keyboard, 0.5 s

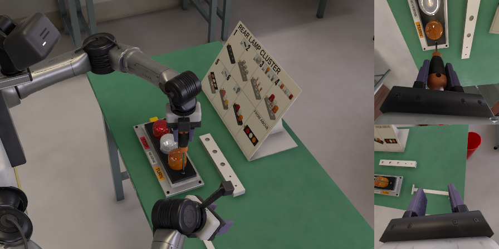R 82 917 615, 57 69 44, 61 0 -79, 48. L 0 944 917, 1 100 0, 100 -1 6, 31. Base. Camera 1979, 1 70 71, 100 -1 0

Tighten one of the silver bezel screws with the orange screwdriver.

L> f5 e13 x31
